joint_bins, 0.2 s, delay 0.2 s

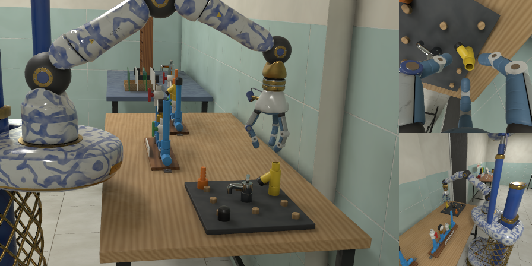R joints -20 49 4 69 -2 63 1, 591 224 912, -2 1 -100, 93 38 -1, 47, tips 0 -32 146, 27 16 146, -28 16 146. Torso joints 528. Base. Camera 788 -1055 1259, -29 93 -25, 95 30 3

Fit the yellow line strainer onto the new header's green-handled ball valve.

129 132 128 125 128 127 128 85 128 128 128 128 128 128 128 128 128 128 128 128 128
